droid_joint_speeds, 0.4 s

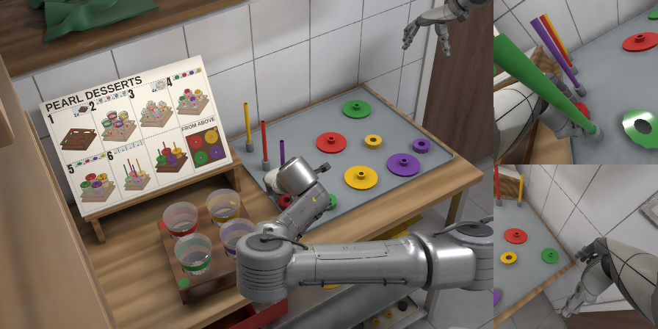R joints 74 68 -41 86 -97 80 -167, 674 -272 246, 0 0 -100, 94 34 0, 104, tips 9 -10 133, 25 112 135, 6 113 135, -11 113 131. L joints 71 81 -88 127 44 -49 86, 614 284 25, 0 -14 -99, -100 -1 0, 30, tips 13 -18 134, 16 -82 135, 7 -47 80, -10 -43 71. Torso joints 576. Base. Camera -228 864 1112, 64 -36 -68, -55 -83 -8

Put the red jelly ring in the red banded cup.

[0.00, 0.00, 0.00, 0.00, 0.00, 0.00, 0.00, 0.00, 0.000, 0.000, 0.000, 0.000, 0.000, 0.000, 0.000, 0.000, 0.000, 0.000, 0.000, 0.000, 0.10, 0.07, 0.04, 0.04, 0.17, -0.04, -0.09, 0.87, -0.002, -0.005, -0.002, 0.000, 0.009, -0.002, 0.000, 0.000, -0.014, 0.000, -0.003, -0.014, 0.000, 0.000, 0.000, 0.000]
